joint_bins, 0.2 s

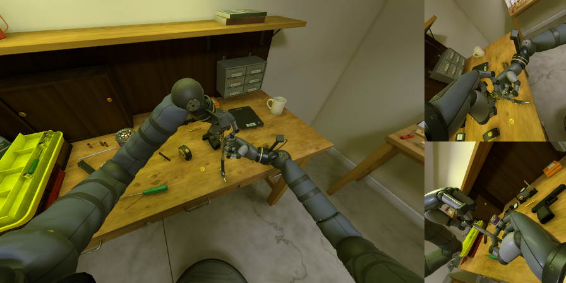R joints 23 27 -31 93 117 -48 13, 497 -7 186, -40 92 0, 92 40 0, 0, tips 18 36 107, 19 55 108, 7 45 63, -10 43 56, -22 41 51. L joints 57 14 -42 111 49 -99 19, 496 -10 247, -1 0 -100, -69 72 0, 0, tips 8 -35 106, 28 -57 107, 6 -44 74, -10 -42 66, -21 -40 59. Torso joints 802. Head 3 46. Camera 131 4 614, 69 4 -72, 5 -100 0

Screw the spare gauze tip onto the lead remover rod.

128 128 128 128 128 128 128 1 128 128 128 128 128 128 128 128 128 128 128 128 128 128 128 128 128 128 128 128 128 128 13 134 129 128 123 126 128 128 128 128 128 128 128 128 128 128 128 128 128
